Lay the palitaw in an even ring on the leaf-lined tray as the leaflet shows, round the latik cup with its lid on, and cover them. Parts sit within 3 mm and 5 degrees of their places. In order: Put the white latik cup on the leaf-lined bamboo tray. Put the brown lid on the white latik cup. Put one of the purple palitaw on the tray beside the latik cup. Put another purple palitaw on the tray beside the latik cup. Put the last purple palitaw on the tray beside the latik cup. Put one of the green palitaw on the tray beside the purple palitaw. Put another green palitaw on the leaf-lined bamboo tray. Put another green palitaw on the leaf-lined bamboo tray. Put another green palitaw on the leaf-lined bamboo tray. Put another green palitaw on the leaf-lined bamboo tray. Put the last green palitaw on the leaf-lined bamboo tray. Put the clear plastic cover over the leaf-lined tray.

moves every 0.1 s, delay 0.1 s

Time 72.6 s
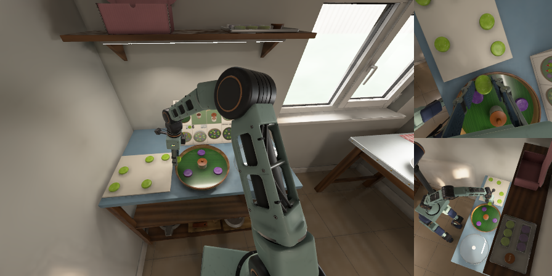C541 R465645376484599506503495600048e525530316

R521499523501515512500
R522501523502515512500
R522502523502514511500
R522506523502514512500
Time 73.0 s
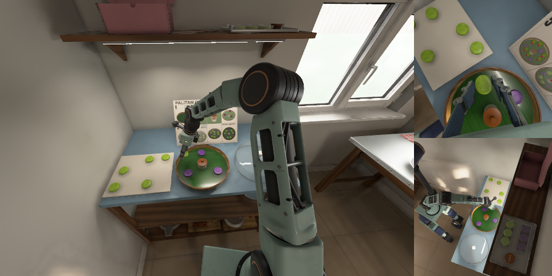C541 R474646386469594513527495596048e537529318

R519511521501514512500
R514517516501514511500
R509521510501513510500
R505519505501508506500
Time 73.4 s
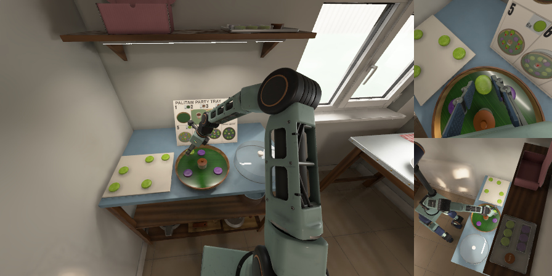C541 R480653393458588522546500589048e548534322

R502514501
hold
R500502499
R500500500
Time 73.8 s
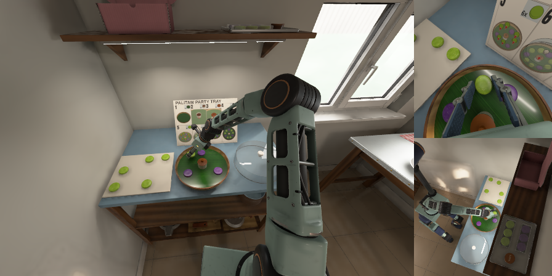C541 R481656394456587524548500588048e549537324

hold
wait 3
R500504501
R501508501
R501511501
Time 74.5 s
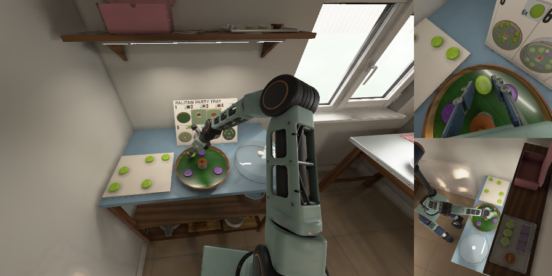C541 R481658394457587524548500588048e549538324

R501511500
R500509500
R500505500
R500502500
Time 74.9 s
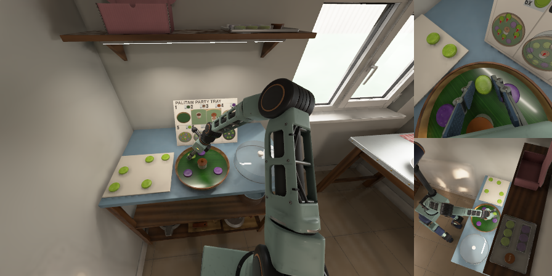C541 R481662394456587524548500588048e549540326

hold
hold
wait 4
R500501500500500500512
hold
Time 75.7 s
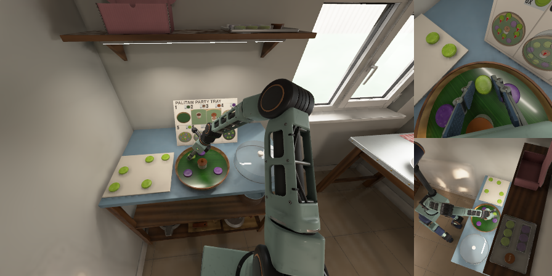C541 R481662394457587524548500588050e549540326

R500500500
hold
hold
hold
R500494500
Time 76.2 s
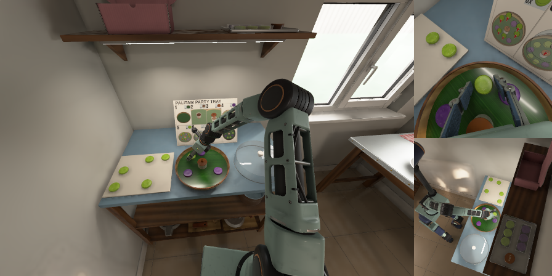C541 R481662394457587524548500588060e549540326

R500485500
R496473500500503500500
R489465499500507500503
R473469498499510499500
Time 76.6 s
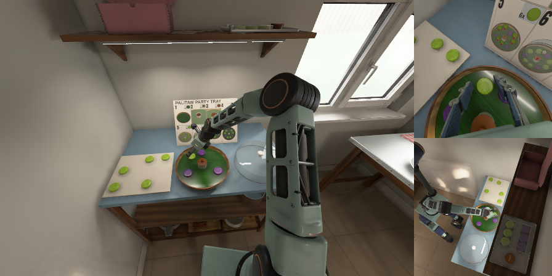C541 R479652394458587526553500585060e546533321

R458477498498513498500
R448488498498514498500
R446496497498514498500
R447502497499514498500
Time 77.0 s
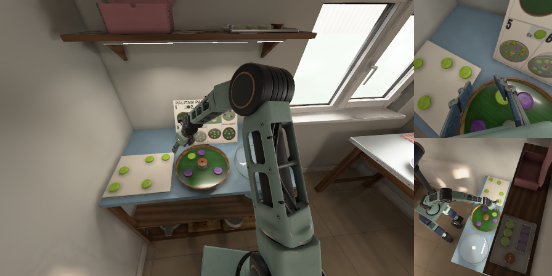C541 R459645393466589531569501573063e522529314

R449506497499513498500
R462512498499511498500
R475518499500508499500
R488517500500504500500
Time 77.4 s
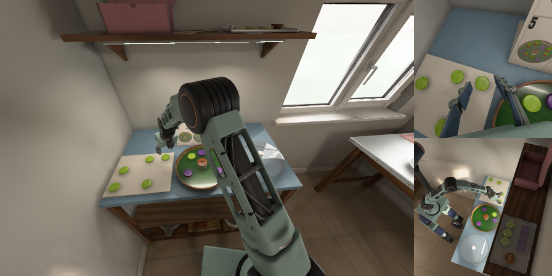C541 R441650392474590535580500560063e501534310

R497512500500502500500
R500506500
hold
R501501500
